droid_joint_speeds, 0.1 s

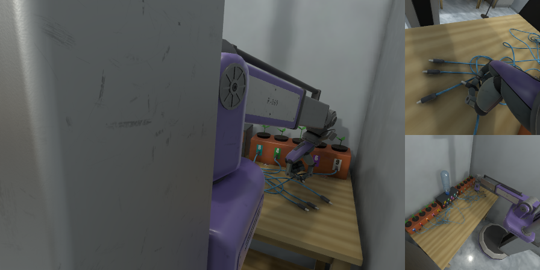R joints 19 77 221 11 -101 -127, 619 -185 36, -11 -29 -95, -37 90 -23, 0, tips 18 36 105, 19 57 103, 7 32 77, -8 29 70, -16 30 60. Torso joints 705. Base. Camera -294 -174 444, 89 35 -30, 38 -92 5

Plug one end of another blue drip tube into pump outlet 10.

[-0.01, -0.02, -0.108, 0.43, 0.51, 1.25, 1.00, -0.001, 0.020, -0.029, 0.000, -0.018, -0.027, 0.000, -0.004, -0.012, 0.001, -0.003, -0.012, 0.000, 0.000, 0.000, 0.000, 0.000, 0.000, 0.00]
